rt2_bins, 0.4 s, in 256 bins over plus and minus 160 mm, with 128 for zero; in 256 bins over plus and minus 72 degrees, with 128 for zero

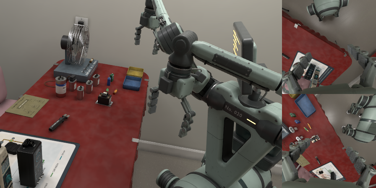R 174 -505 325, 0 0 -100, 0 100 0, 116. L 480 -44 304, 0 0 -100, 0 100 0, 116. Camera 980 354 734, -61 -63 -48, -77 63 14

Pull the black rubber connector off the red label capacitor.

0 131 122 124 125 129 133 88 128 128 128 128 128 128 0
